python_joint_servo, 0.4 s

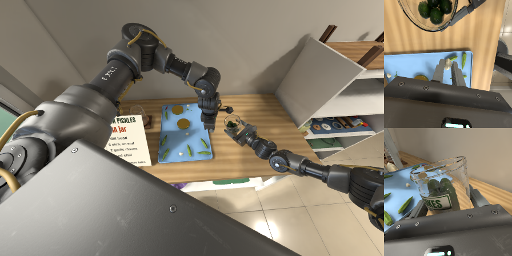R joints 65 23 -117 81 27 -4 -129, 616 19 141, 51 83 -22, 83 -42 36, 83. L joints 97 20 -114 105 -58 -7 -83, 523 111 177, 15 -14 -98, -96 -24 -11, 18. Torso joints 883. Base. Head 26 53. Camera 118 32 720, 54 26 -80, 43 -90 0
right.servo_j([1.134, 0.397, -2.035, 1.422, 0.470, -0.062, -2.251])
right.gripper.move(0.083)
left.servo_j([1.689, 0.342, -1.998, 1.830, -1.015, -0.124, -1.451])
left.gripper.move(0.018)
torso.move(0.883)
base.move(0.000, 0.000, 0.000)
head.move(0.449, 0.934)

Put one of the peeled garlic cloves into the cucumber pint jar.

right.servo_j([1.134, 0.397, -2.035, 1.421, 0.472, -0.062, -2.251])
right.gripper.move(0.070)
left.servo_j([1.772, 0.310, -1.906, 1.729, -0.921, -0.039, -1.641])
left.gripper.move(0.015)
torso.move(0.884)
